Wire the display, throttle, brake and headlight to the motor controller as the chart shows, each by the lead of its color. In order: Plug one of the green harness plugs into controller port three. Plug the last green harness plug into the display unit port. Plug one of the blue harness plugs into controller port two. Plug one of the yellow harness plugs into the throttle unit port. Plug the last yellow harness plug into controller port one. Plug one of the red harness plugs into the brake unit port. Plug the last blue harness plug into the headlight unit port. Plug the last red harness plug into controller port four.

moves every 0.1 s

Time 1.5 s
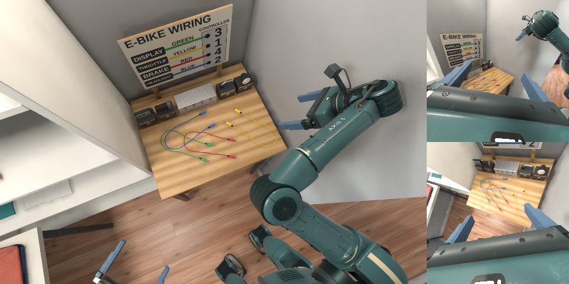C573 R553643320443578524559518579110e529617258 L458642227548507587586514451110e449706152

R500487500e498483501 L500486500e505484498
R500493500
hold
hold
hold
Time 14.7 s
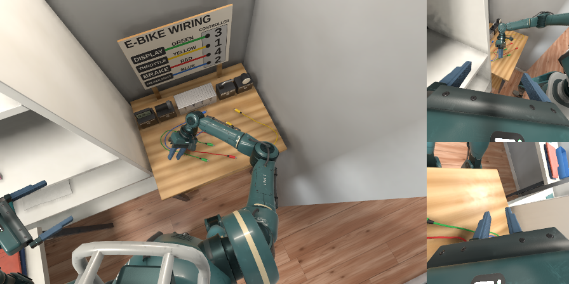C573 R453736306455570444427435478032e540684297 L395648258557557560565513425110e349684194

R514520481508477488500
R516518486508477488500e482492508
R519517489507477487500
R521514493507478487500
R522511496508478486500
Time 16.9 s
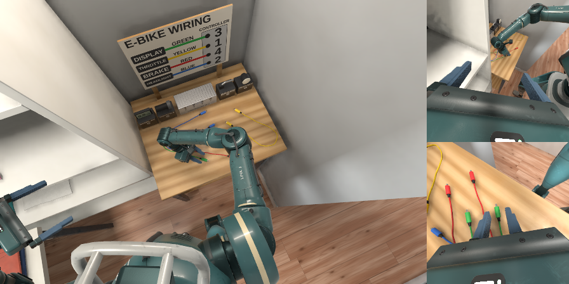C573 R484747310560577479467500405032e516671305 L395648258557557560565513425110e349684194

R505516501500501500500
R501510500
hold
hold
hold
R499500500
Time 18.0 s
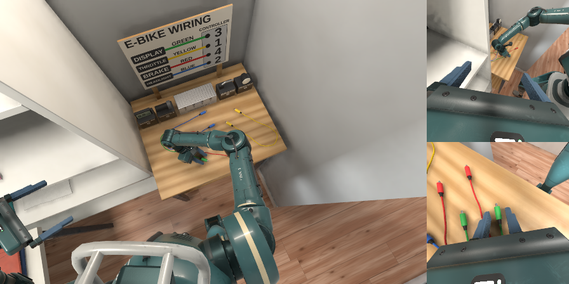C573 R485753311560577479467500406032e515674303 L395648258557557560565513425110e349684194

R500503500
R500500500
hold
hold
hold
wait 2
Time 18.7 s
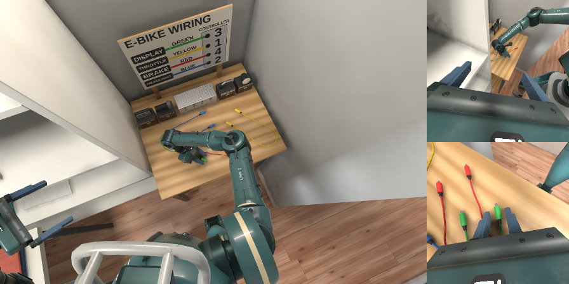C573 R485753311560577479467500406032e515674303 L395648258557557560565513425110e349684194

R500500500500500500468
hold
hold
hold
hold
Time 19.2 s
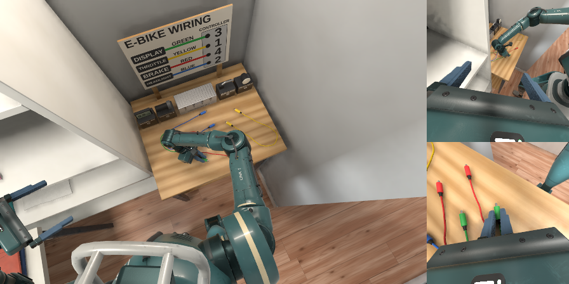C573 R485753311560577479467500406011e515674303 L395648258557557560565513425110e349684194

hold
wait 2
R501488500500494500500
R501475500500487500500
R503468502500480500500
R505469504500474500500e504467510
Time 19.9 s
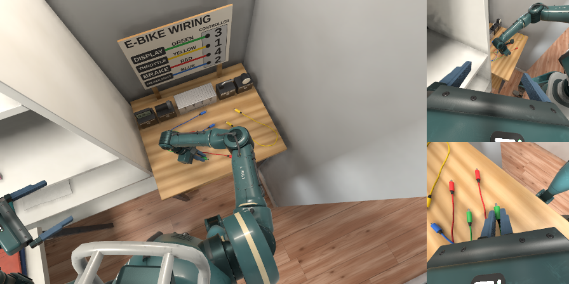C573 R485746311561578486479500402011e518669305 L395648258557557560565513425110e349684194

R509471509500472500500e508466509
R513475513500471500500e515472506
R515482519499471500500e517478504
R513489525500471500500
R508495530500472500500
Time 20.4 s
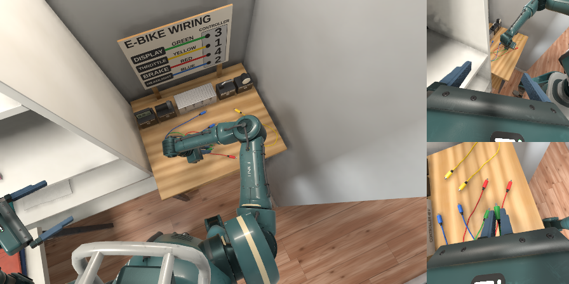C573 R492733319559578522535499406011e525655309 L395648258557557560565513425110e349684194

R504499532500472500500
R501502533500471500500
R499504533501471500500
R498505532500471501500
R497505532500471501500
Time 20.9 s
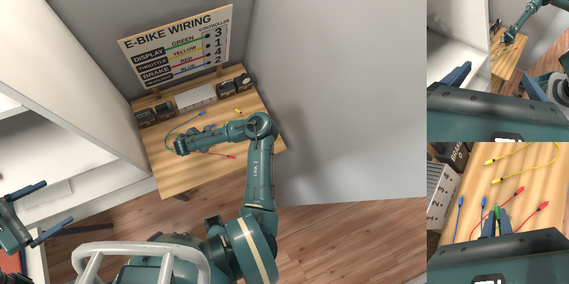C573 R493734336540578548577499437011e533650308 L395648258557557560565513425110e349684194

R496505532500471501500
R496506532500471501500e524503495
R496507532500471501500e528509493
R496508531501471501500e525506493
R494508531501471501500e519504494
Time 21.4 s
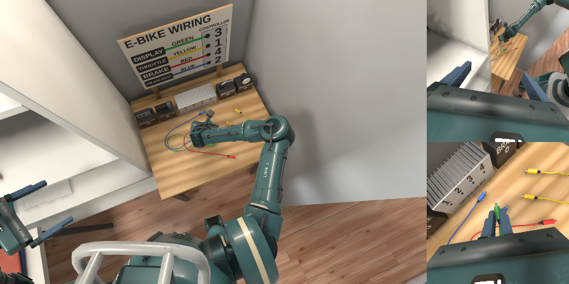C573 R491738353510578562599499485011e544651306 L395648258557557560565513425110e349684194

R493509531500471500500e517506494
R493510530500471500500e513506495
R492511529500472501500
R491512525500479501500
R491511520500488501500
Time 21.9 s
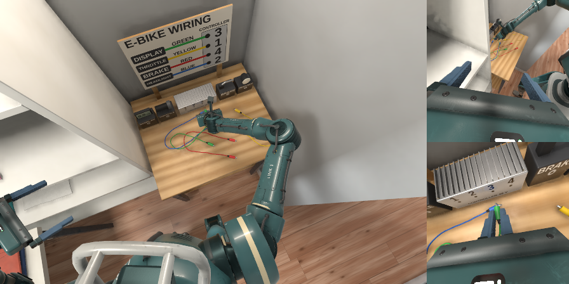C573 R487743368480578559594499533011e548653304 L395648258557557560565513425110e349684194

R494506512500495501500e494506501
R498502504
R501500500500500500500
hold
hold
hold
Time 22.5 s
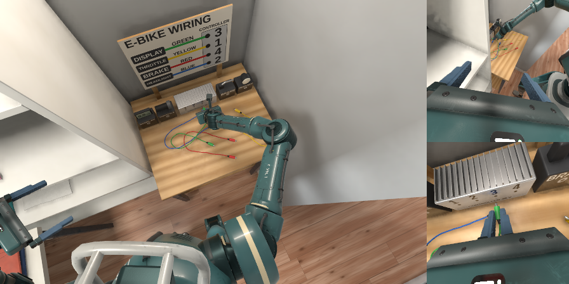C573 R486745371477578558593500537011e546655305 L395648258557557560565513425110e349684194

hold
R500500501
R499500504
R499500506
R499500506
R499500505
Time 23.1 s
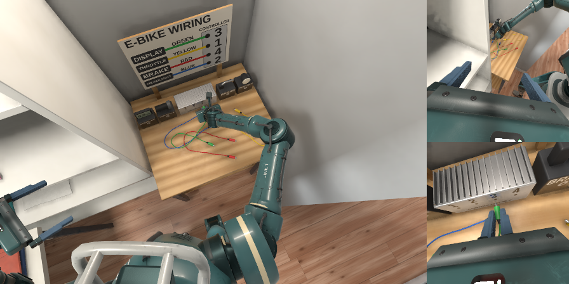C573 R485745373477578558593500537011e545655305 L395648258557557560565513425110e349684194

R498500505
R498500505
R498500506
R498500506
R497499507e499504499
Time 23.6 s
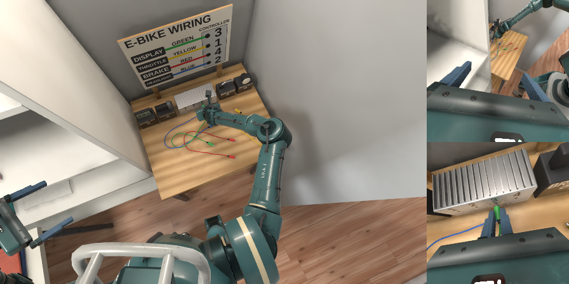C573 R485745375477578558593500537011e542655306 L395648257557557560565514425110e349684194

R496499509
R496499511
R500500501501500500500
R500499501502500501500
hold
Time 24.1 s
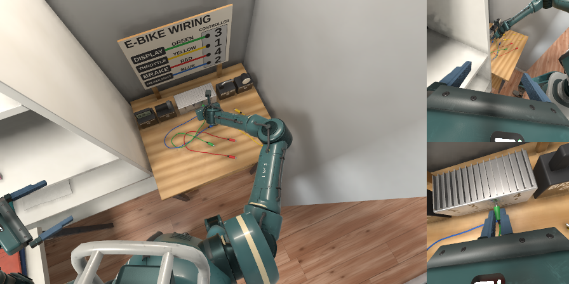C573 R485745375477578558593500537011e543656306 L395648258557557560565513425110e349684194

hold
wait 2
R500500499
R500500498
hold
hold
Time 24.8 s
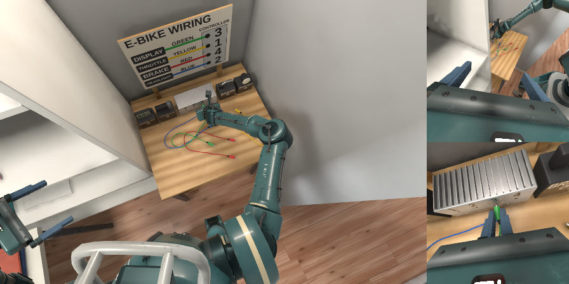C573 R485745375477578558593500537011e544656305 L395648258557557560565513425110e349684194

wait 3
R499500500
R499500502
R498500503
R498500504
hold
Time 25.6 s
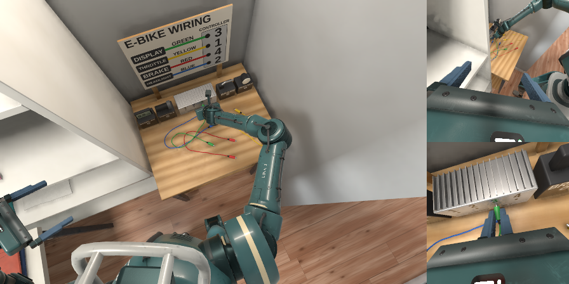C573 R485745375477578558593500537011e543656306 L395648257557557560565513425110e349684194

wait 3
R498500503
hold
hold
R498500503
hold
R498499503
hold
hold
R498499504
hold
R498499505
R498499505500499500500
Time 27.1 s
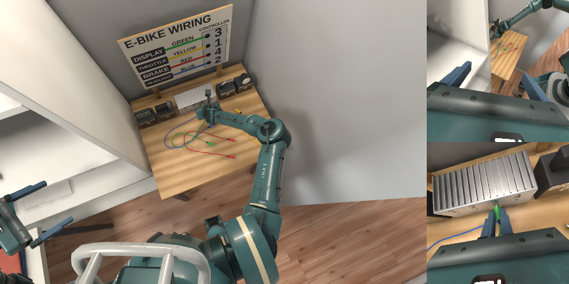C573 R484745376477578558593500537011e542656306 L395648257557557560565513425110e349684194

R497499505
R497500506500500500500
R497500506500500501500
R497499506500499501500
R498498506500499500500
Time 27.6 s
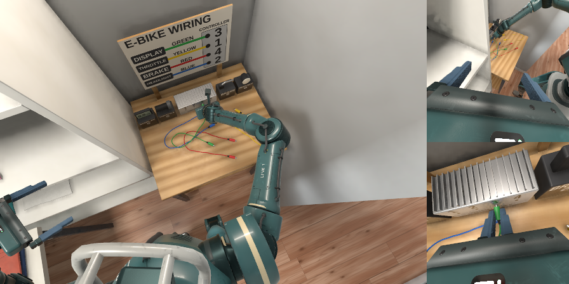C573 R484745376477580556593500537011e541655306 L395648257557557560565514425110e349684194

R498498506500500500500
R497499506500500500500
R497499506500500500500
R498499506500500500500
R498499505500500500500
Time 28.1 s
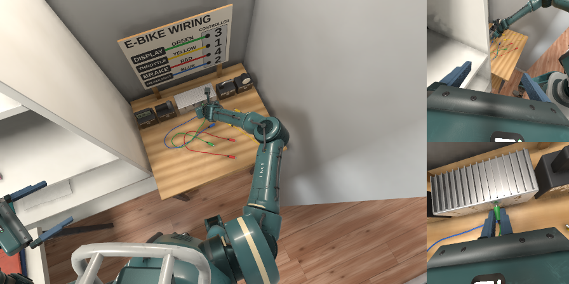C573 R484745376478581554593500537011e540654307 L395648257557557560565514425110e349684194

R498499506500499500500
R498499506499499500500
hold
R497499505500500500500
R497499505500500500500
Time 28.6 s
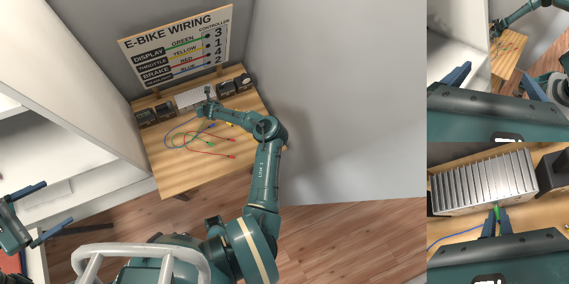C573 R484744376479583551592500538011e539653307 L395648257557557560565514425110e349684194

hold
R497499506500499501500
R498499506499499501500
R498499505
R498499504501500500500
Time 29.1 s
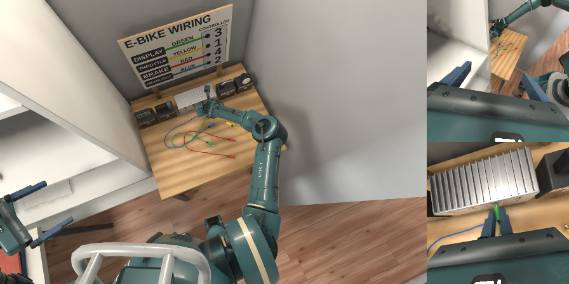C573 R484744376478584549592501539011e538653307 L395648257557557560565514425110e349684194

hold
hold
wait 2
R498499503
hold
hold
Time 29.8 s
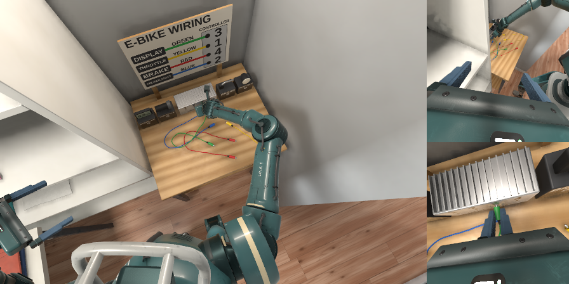C573 R484744376479584549592501538011e538653307 L395648258557557560565513425110e349684194

R498499504
R498499504500500500500
R500500500
hold
hold
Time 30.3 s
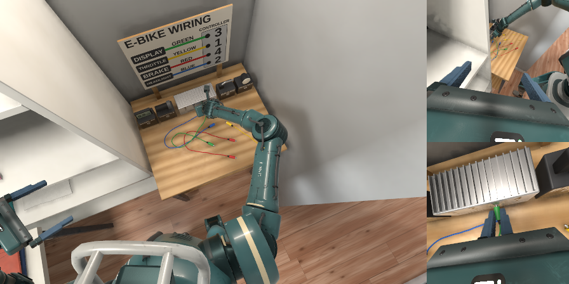C573 R484744376479584549592500538011e538653307 L395648258557557560565513425110e349684194

hold
hold
hold
R500501501503500501500
R500502502506500502500
R499501503505500502500e506509498
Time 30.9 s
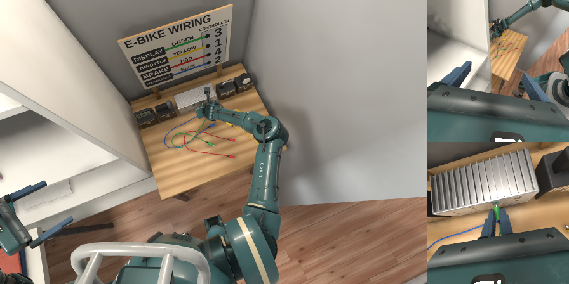C573 R484745376478582553592500538011e539654307 L395648257557557560565513425110e349684194

R498500505
R497500507
R497500508
R496500510
R495500512
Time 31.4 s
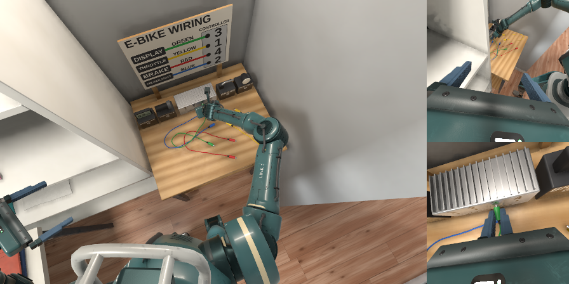C573 R484745376478582553592500538011e540655306 L395648257557556560565514425110e349684194

R495499513
R500499501501500501500
R500499501
hold
hold
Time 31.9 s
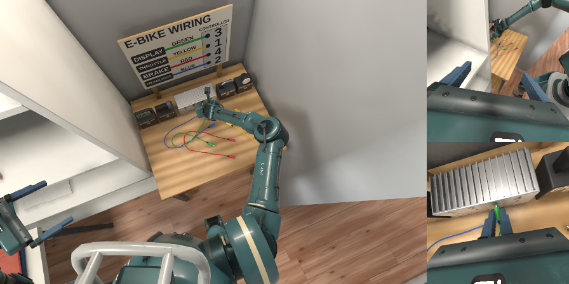C573 R484745376478582553592501538011e540655307 L395648257557557560565513425110e349684194

hold
hold
R500499501502500500500
R500499500
hold
R500499500500499501500
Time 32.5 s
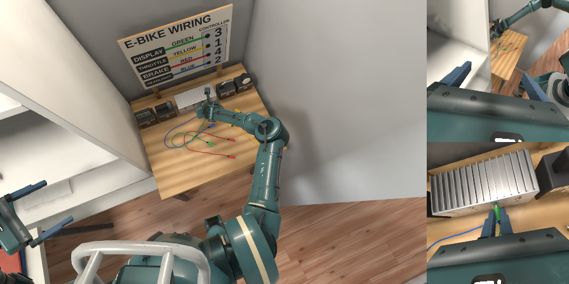C573 R484745376478581554592500538011e541655306 L395648258557557560565513425110e349684194

hold
hold
hold
hold
R500499500499500499500
R500498499496501498500
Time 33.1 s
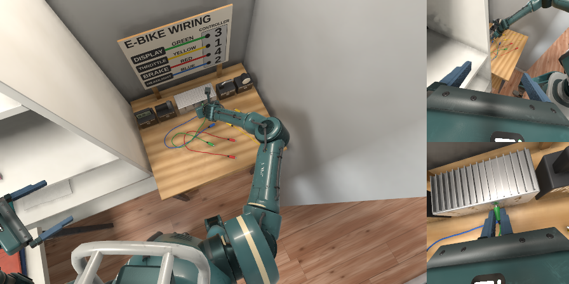C573 R484745376477582553592501539011e540655306 L395648258557557560565513425110e349684194

R500498499494501497500e495497501
R500498499493500497500
R500498499493500497500
R500498499494500497500
R499499500495500498500
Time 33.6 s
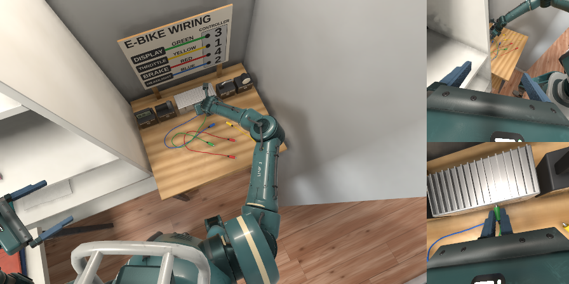C573 R484744376483589543593500538011e537654307 L395648258557557560565513425110e349684194

R498499501
R498499503
R497500505
R496500507
R496500509
